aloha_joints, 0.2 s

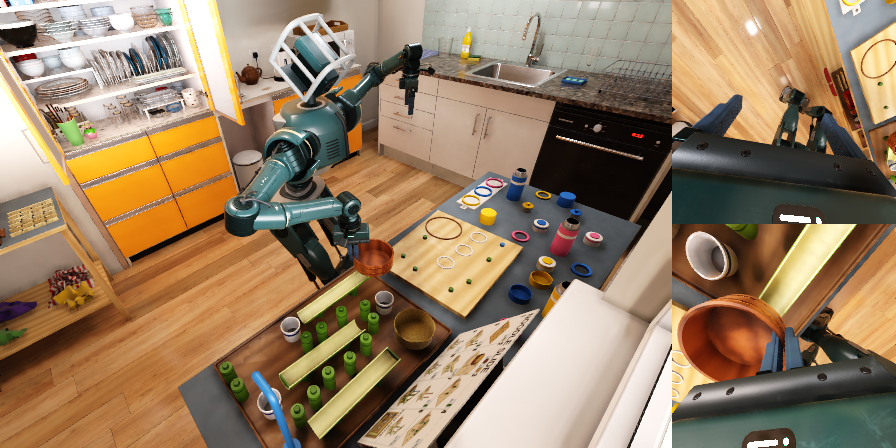R joints 109 87 -125 137 -103 76 -59, 297 -320 129, 5 1 -100, -93 -35 -5, 6. L joints 147 80 -111 119 -63 115 -116, 302 358 388, 1 0 -100, 34 -94 1, 110. Torso joints 366. Base. Camera 596 -1062 896, -34 71 -62, 92 39 -6
[2.573, 1.394, -1.945, 2.082, -1.101, 2.008, -2.031, 1.00, 1.900, 1.512, -2.183, 2.389, -1.803, 1.323, -1.032, 0.05, 0.366, 0.000, 0.000, 0.000]

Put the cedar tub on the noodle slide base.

[2.573, 1.396, -1.946, 2.082, -1.102, 2.007, -2.032, 1.00, 1.799, 1.259, -2.101, 2.336, -1.782, 1.251, -0.854, 0.00, 0.367, 0.000, 0.000, 0.000]
